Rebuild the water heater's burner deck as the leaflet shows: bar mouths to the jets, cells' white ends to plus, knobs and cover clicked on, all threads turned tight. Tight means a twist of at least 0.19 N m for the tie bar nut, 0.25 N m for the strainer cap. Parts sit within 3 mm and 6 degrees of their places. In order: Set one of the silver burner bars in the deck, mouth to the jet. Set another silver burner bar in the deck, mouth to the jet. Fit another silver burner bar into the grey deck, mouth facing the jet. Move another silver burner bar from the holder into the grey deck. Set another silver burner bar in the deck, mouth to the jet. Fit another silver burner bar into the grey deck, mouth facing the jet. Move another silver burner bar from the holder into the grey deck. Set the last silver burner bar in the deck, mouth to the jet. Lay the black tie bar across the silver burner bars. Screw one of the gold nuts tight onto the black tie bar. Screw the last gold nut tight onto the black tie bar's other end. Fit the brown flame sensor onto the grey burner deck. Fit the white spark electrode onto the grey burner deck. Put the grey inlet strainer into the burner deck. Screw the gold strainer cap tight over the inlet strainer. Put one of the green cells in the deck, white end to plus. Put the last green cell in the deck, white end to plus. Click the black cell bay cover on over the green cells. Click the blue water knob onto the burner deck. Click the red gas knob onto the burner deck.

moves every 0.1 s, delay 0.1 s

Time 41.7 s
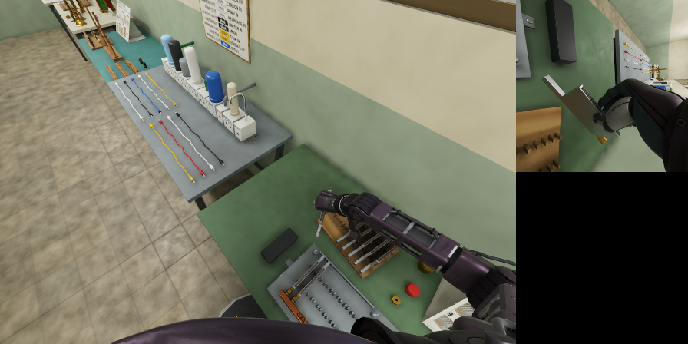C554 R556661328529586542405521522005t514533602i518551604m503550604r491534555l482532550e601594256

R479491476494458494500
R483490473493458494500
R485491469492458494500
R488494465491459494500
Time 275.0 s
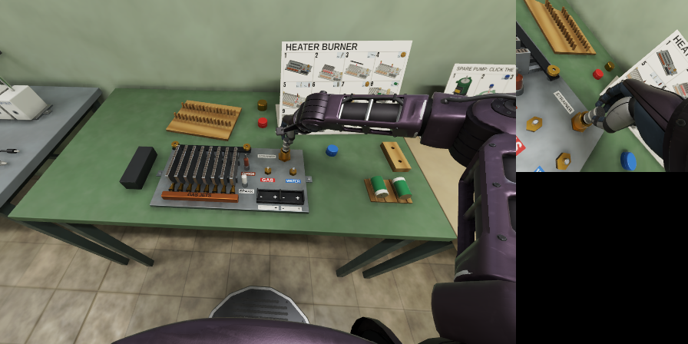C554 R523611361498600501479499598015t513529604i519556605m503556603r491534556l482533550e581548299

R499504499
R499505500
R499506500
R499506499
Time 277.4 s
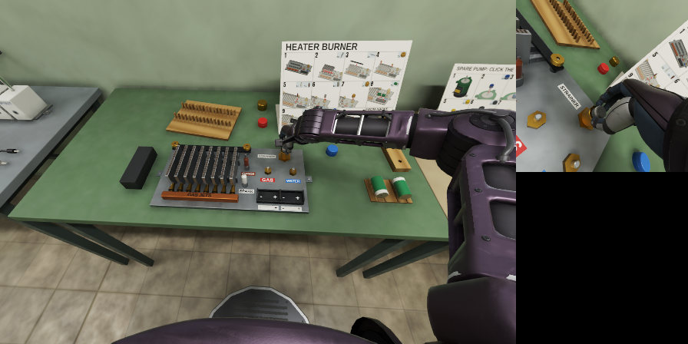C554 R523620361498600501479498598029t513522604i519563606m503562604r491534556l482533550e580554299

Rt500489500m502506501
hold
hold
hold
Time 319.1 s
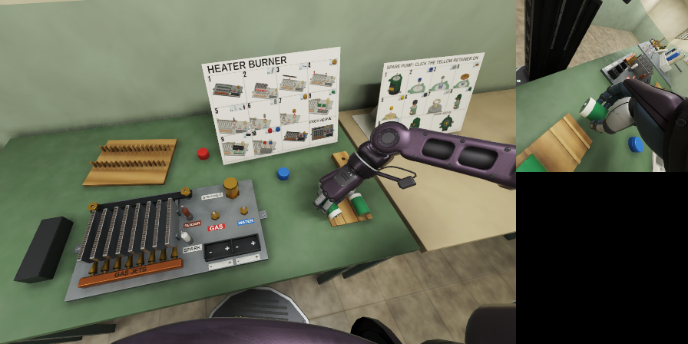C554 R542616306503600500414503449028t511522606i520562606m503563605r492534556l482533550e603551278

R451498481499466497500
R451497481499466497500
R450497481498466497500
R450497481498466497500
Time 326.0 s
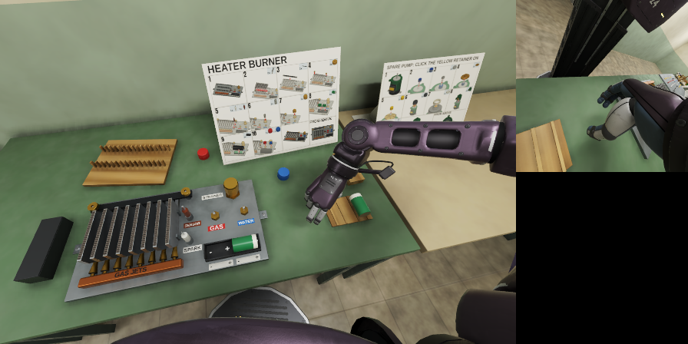C554 R544616305502600500425501434044t512511604i520567606m505567605r492534556l482533550e601546281

R551500517500529501500e525505463
R549500517500528501500e520504467
R544499515500525500500e515504473
R537500513501520500500
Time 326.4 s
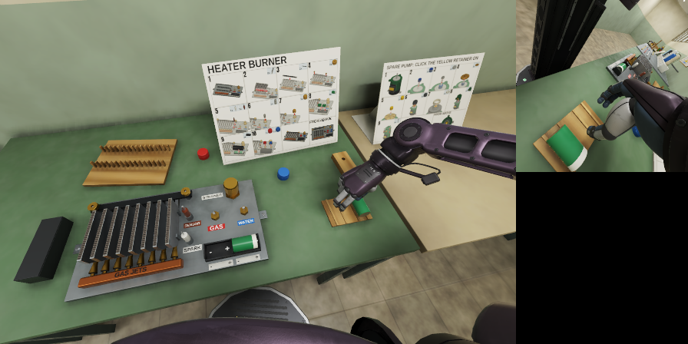C554 R563616312500600499406500465044t512511604i520567606m505567605r492534556l482533550e609547268

R528504510501516500500
R519508506501511500500
R510510503
R503509501500502499500
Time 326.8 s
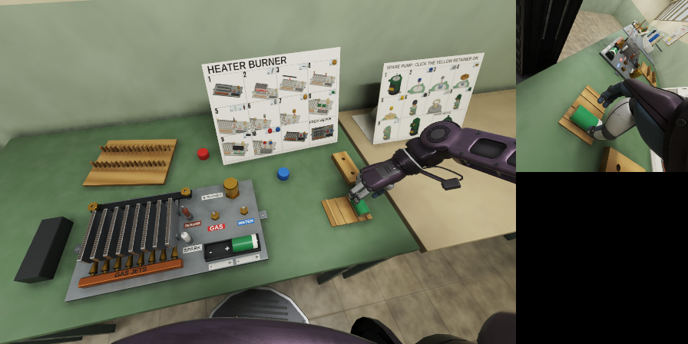C554 R572618315499600500402500481044t512511604i520567606m505567605r492534556l482533550e611549264

hold
hold
hold
R499504499
R499509499
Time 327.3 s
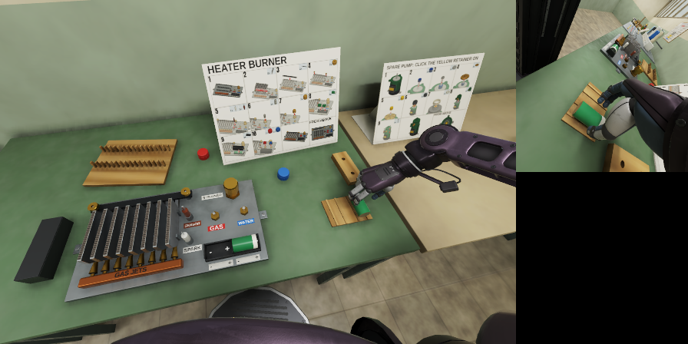C554 R572620315500600500402500481044t512511604i520567606m505567605r492534556l482533550e611550265

R500514499
R500516500
R499513500
R499509499
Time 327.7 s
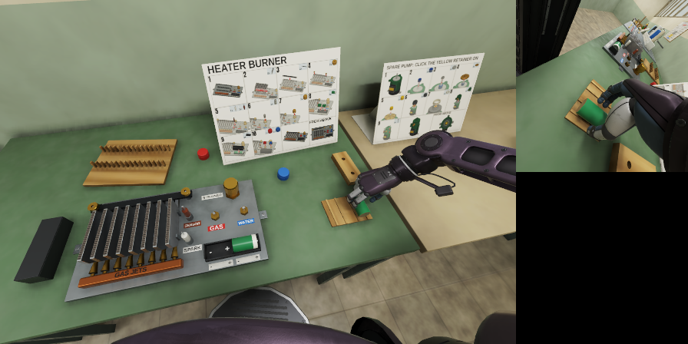C554 R572625315500600500402500481044t512511604i520567606m505567605r492534556l482533550e610552266

R499504499
hold
hold
R499499500t501506500i498494500m498495500
Rt501509501i499497501m497496501
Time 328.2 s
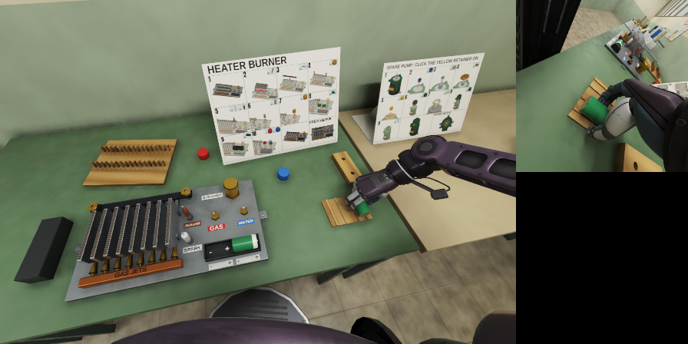C554 R572627315500600500402500481043t512511604i520567606m505567605r492534556l482533550e610552266

Rt501515499i500492499m498492498
Rt502515498i502492499m499493498
Rt502515497i501492499m500493498
Rt501515498i501492499m500493498
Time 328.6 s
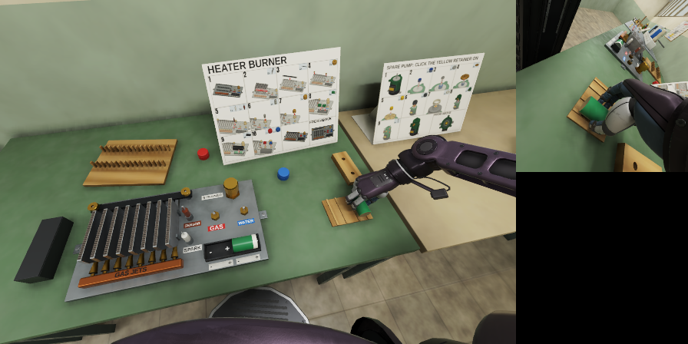C554 R572627315500600500402500481029t514520605i520562606m503562605r492534556l482533550e610552266

Rt500515497
Rt499515497
Rt498516496
hold
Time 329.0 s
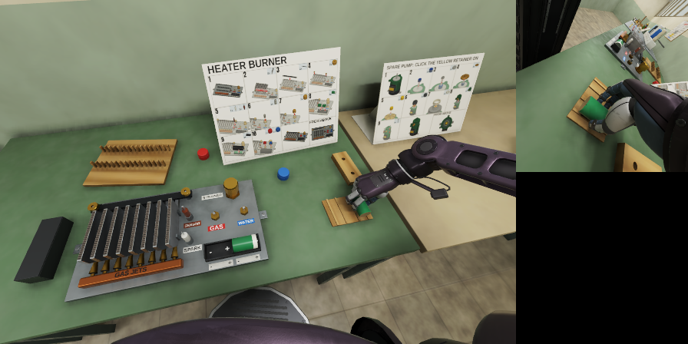C554 R572627315500600500402500481028t513521605i521562606m503562605r492534556l482533550e610552266

hold
R499494500
R499487500500501500500
R496481499501506500500
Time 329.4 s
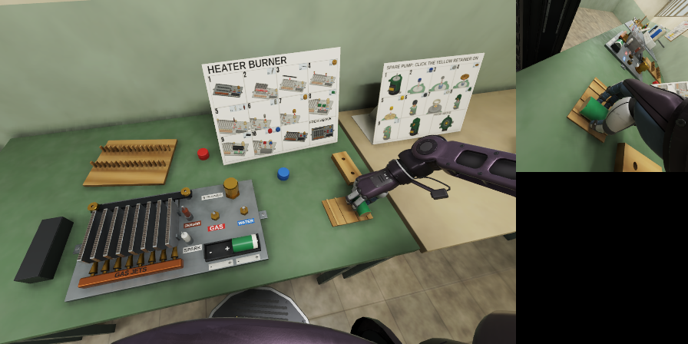C554 R572626315500600500402500481028t511521605i521561606m503562605r492534556l482533550e610552265

R492479498501513499500
R486477498502523498500
R482475498502531497500
R480474497503536497500
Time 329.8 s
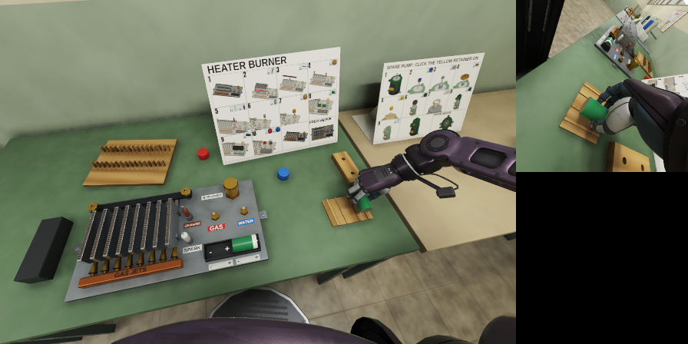C554 R569618315502600502400502502028t511521605i521561606m503562605r492534556l482533550e613549258

R479474497503538498500
R479476498503536499500
R481478498503532499500
R484482499503526499500
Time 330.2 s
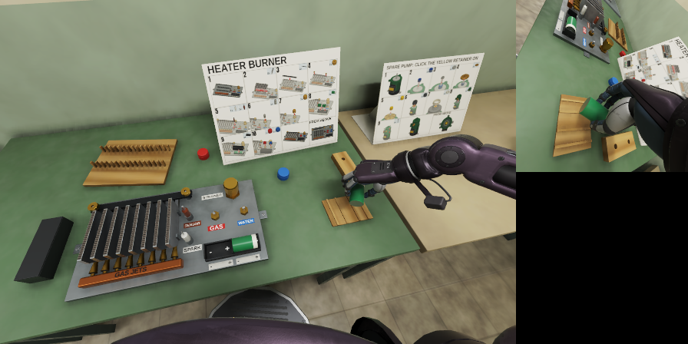C554 R562609314507600503412504547028t511521605i521561606m503562605r492534556l482533550e615548250

R488485499503522499500
R491490499502515500500
R494493500501510500500
hold
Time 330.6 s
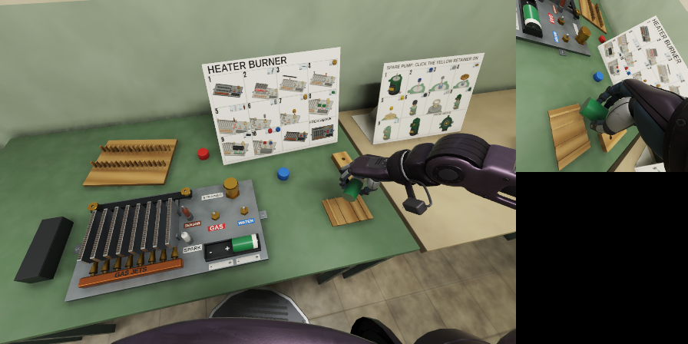C554 R558604314509599505427503569028t511521605i521561606m503562605r492534556l482533550e616547249

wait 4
R499500499
hold
hold
hold
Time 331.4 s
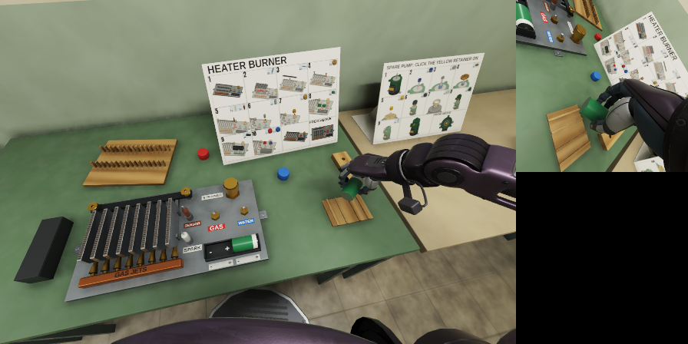C554 R557604314509599505429503570028t511521605i521561606m503562605r492534556l482533550e616547249

hold
B498505498
B496513495
B493523491
B490533487
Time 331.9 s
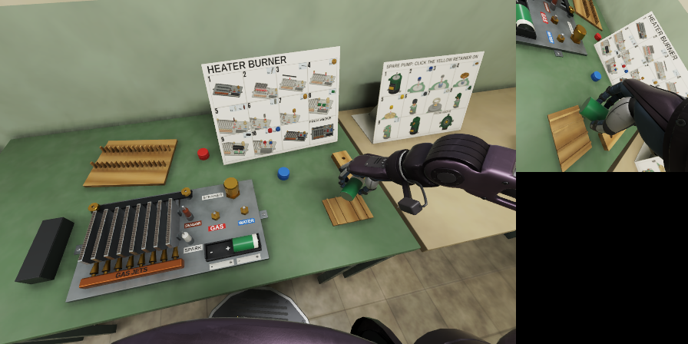C554 R557604314509600504429503570028t511521605i521561606m503562605r492534556l482533550e613547248

B487542484
B484549481
B483555478
B481561475
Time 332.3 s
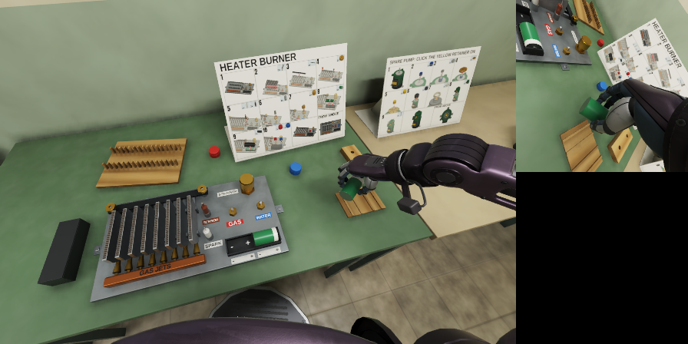C554 R557603314509599504429503570028t511521605i521561606m503562605r492534556l482533550e612547247

B480565474
B480567474
B480568473
B480567473
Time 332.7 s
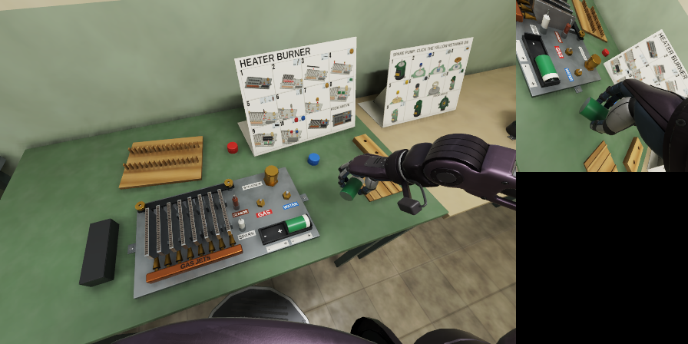C554 R557603314509599505429503570028t511521605i521561606m503562605r492534556l482533550e612547247

B480565474
B481562476
B482558477
B484552479
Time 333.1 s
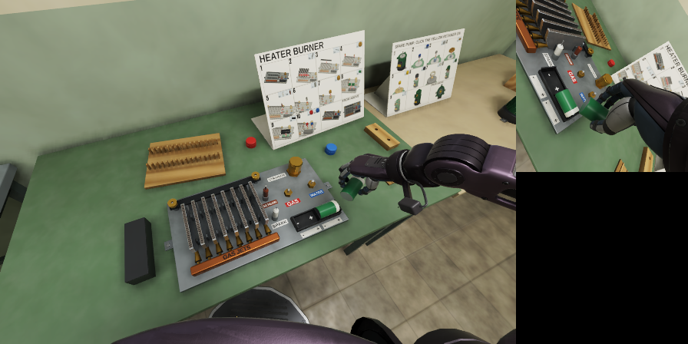C554 R558603314509599505429503570028t511521605i521561606m503562605r492534556l482533550e613547247

B486544482
B488537486
B491527489
B494518493
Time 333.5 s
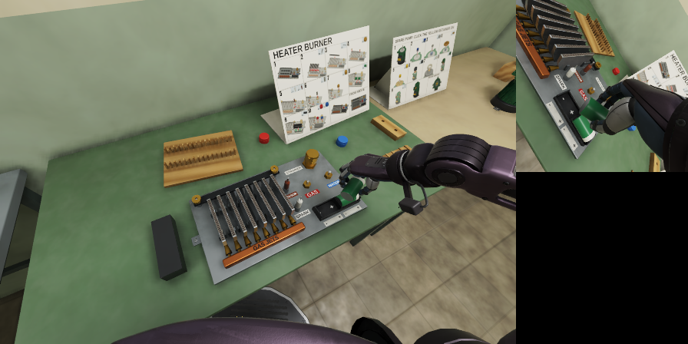C554 R558603314509599505429503570028t511521605i521561606m503562605r492534556l482533550e615547248

hold
hold
hold
hold
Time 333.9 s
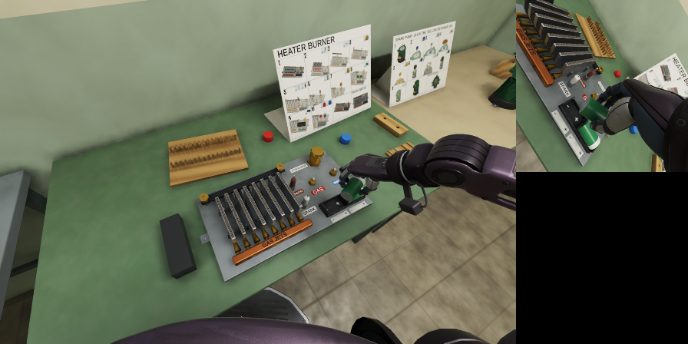C554 R558604314509599505429503570028t511521605i521561606m503562605r492534556l482533550e616547249

hold
hold
hold
hold
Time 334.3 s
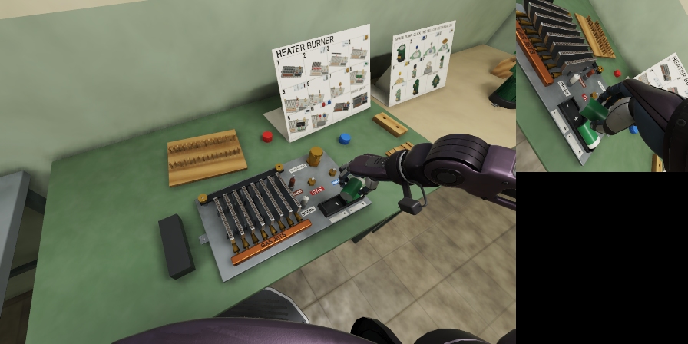C554 R557603314509599505429503570028t511521605i521561606m503562605r492534556l482533550e616547249

R498501500500502500500
R496503500501504500500
R494508500501507499500
R493511500502511499500
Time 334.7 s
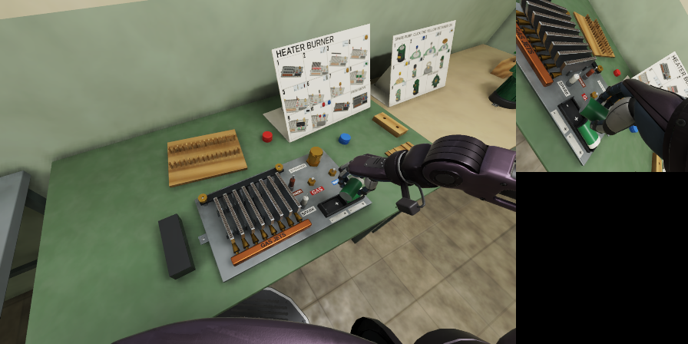C554 R557604314509599505431503573028t511521605i521561606m503562605r492534556l482533550e615547250

R492515499502514499500
R491515500503515499500
R491514500503514499500
R491512500502513500500
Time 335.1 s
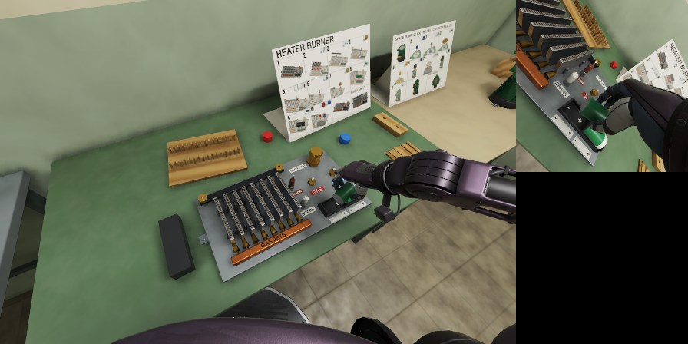C554 R554610314512599506445502584028t511521605i521561606m503562605r492534556l482533550e614549255

R493513500501510500500
R496514499501506500500
R498513500
R499509499
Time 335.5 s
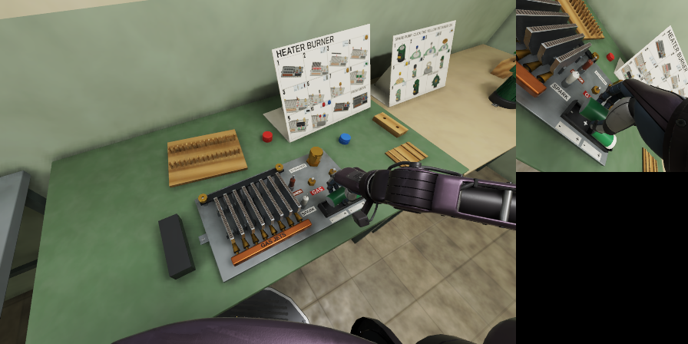C554 R553615314512599506455500590028t511521605i521561606m503562605r492534556l482533550e613551258

R499505500
hold
hold
hold
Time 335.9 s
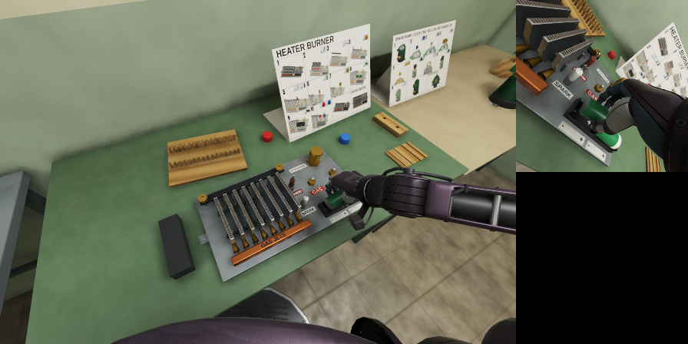C554 R553617314512599506455500590028t511521605i521561606m503562605r492534556l482533550e613552259

R498499499500501500500
R498500499501505500500
R497501498501508500500
R497503498501507500500
R498504499500503500500
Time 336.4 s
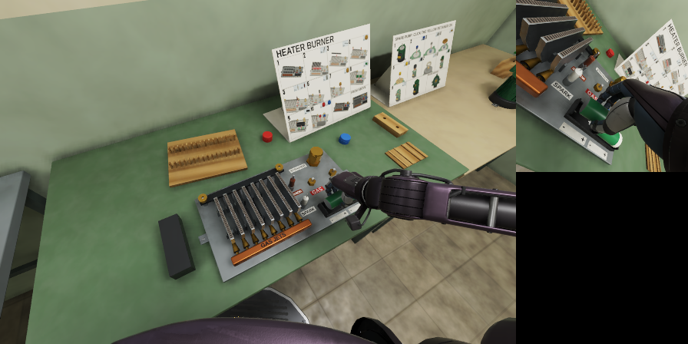C554 R552618314513599506462499592028t511521605i521561606m503562605r492534556l482533550e613553260

R498504499498500503500
R499503500497500506500
R500503500496500508500
R500504500497500507500
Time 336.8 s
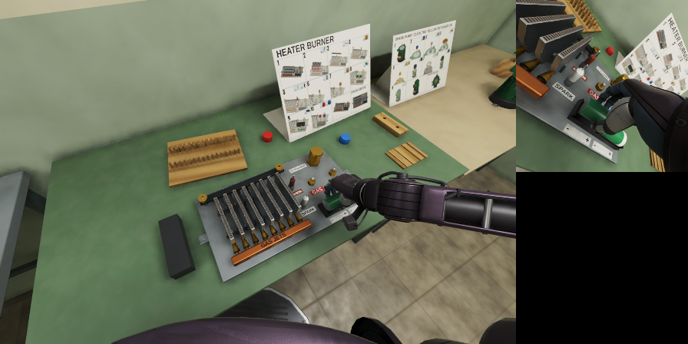C554 R552620313508600504463500593028t511521605i521561606m503562605r492534556l482533550e613553259

R500505500497500506500
R499506500498500504500
R499506500
R499506499
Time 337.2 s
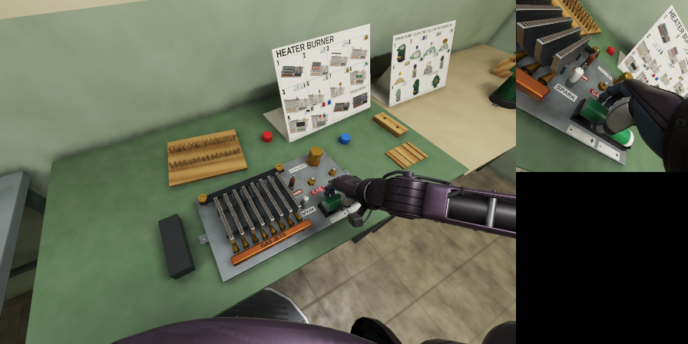C554 R552622314501600500463500593028t510521605i521561606m503562605r492534556l482533550e613554258

R499505499
R499506499
R499506500e500499502
hold
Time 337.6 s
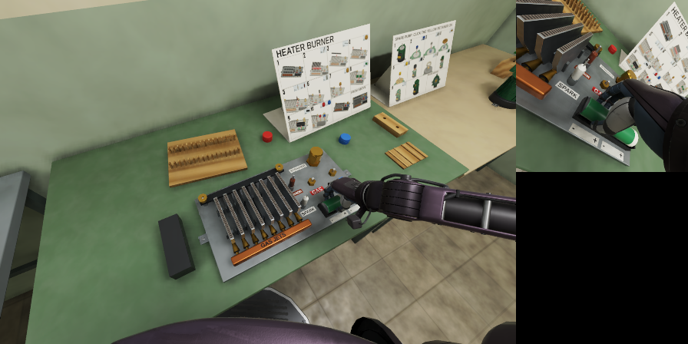C554 R552624313501600500463500593028t510521605i521561606m502562605r492534556l482533550e613555258

hold
hold
Rt501512497i499495499m500494498
Rt500504500i500498500m500498500
Rt500499500i500501500m500501500
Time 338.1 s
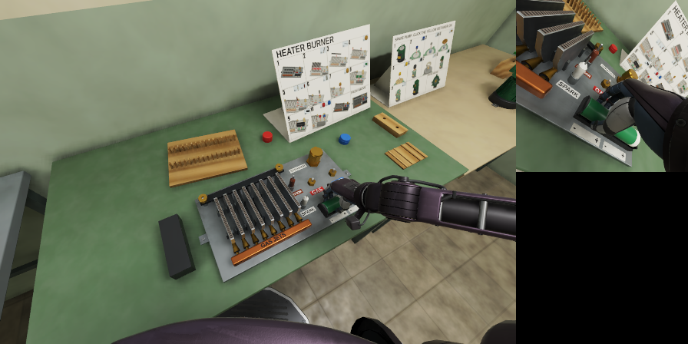C554 R552625314501600500463500593029t510521605i521561606m502563605r492534556l482533550e613554259

Rt500497500i500503500m500503500
R499501499t500495500i500505500m500505500
Rt502481498i499515499m501517500
Rt502482499m502515500
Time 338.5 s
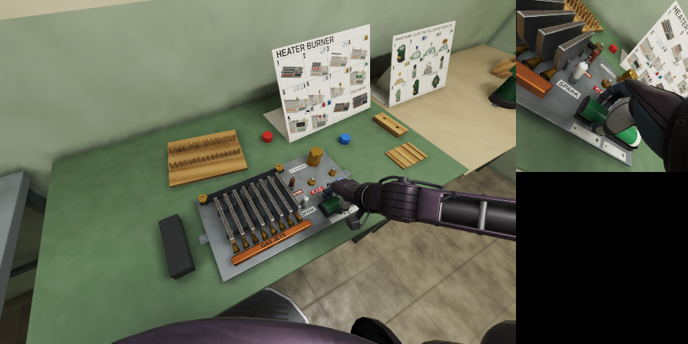C554 R552625313501600500463500593041t510514605i521567606m502569605r492534556l482533550e613555259

Rt502487499i499510499m502508500
Rt501496500i499503500m502500500
hold
hold
Rt500501500i500499500
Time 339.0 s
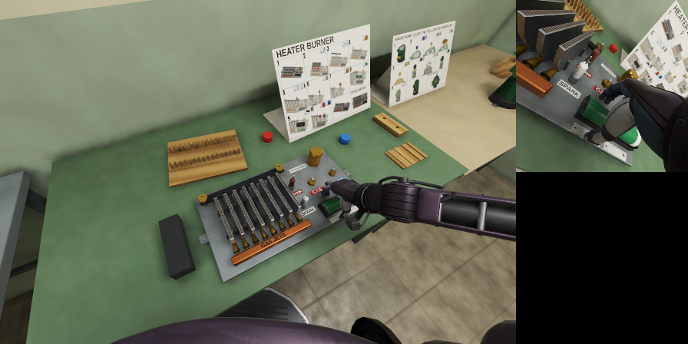C554 R552625313501600500463500593062t512502605i520577605m505577605r492534556l482533550e613555259

R499498500
R499493500
R499485500
R499473500
R498464500
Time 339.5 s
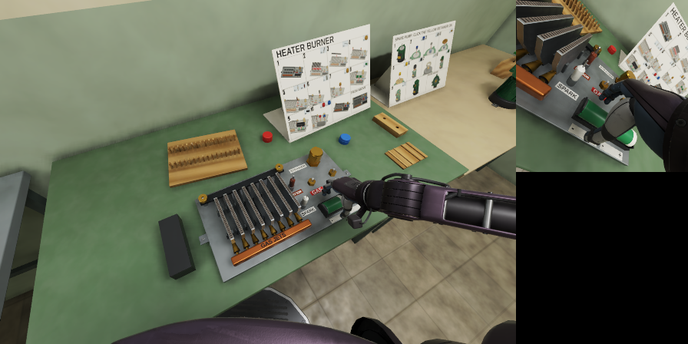C554 R552620313501600500463500593061t512502605i520576605m505577605r492534556l482533550e614553257

R496463499500498500500
R491469498500495500500
R485481496500491500500
R478490495500486500500
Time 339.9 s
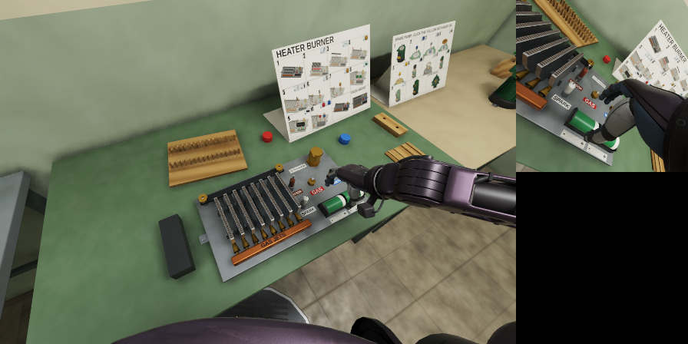C554 R549608313501600501457500591061t512503605i520576605m505577605r492534556l482533550e614549256

R471497493500482500500e494492517
R467499493500480500500
R465500492500479500500
R465500492499478500500
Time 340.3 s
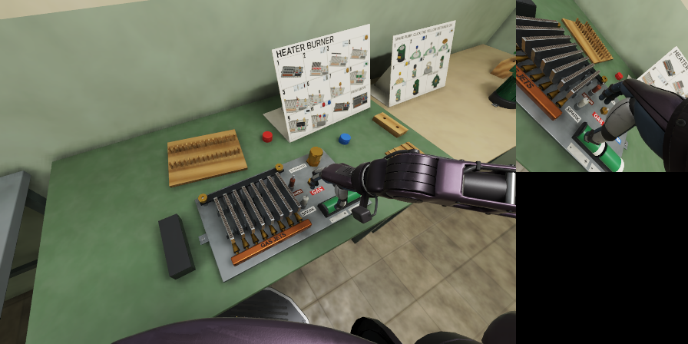C554 R538607310501600501436500577061t512503605i520576605m505577605r492534556l482533550e611546264

R465500491499478500500
R466500491500478500500
R465500491500479500500
R464500491500479500500e480490530
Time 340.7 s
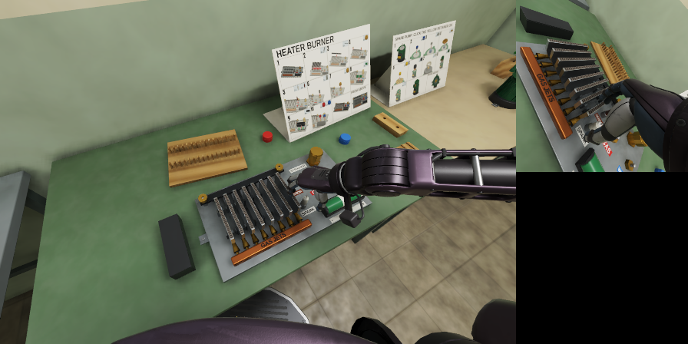C554 R525607307501600501417500556061t512503605i520576605m505577605r492534556l482533550e605544275

R463500491500479500500e475488532
R462500490500478501500
R460500490500478501500
R458500490500479500500
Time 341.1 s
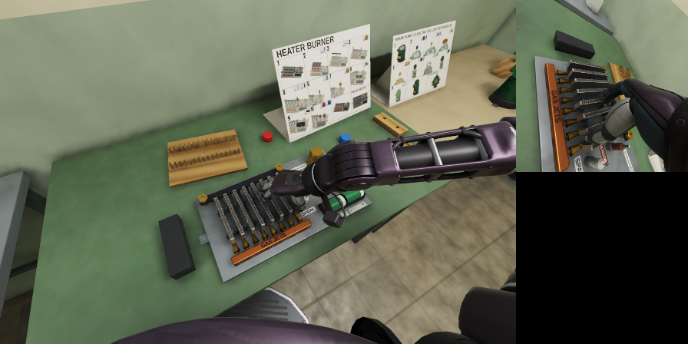C554 R511608304500600501405500530061t512503605i520576605m505577605r492534556l482533550e595540287

R455500488500479500500
R452500488499479500500
R449500487499478500500
R445500486500478500500e443494529
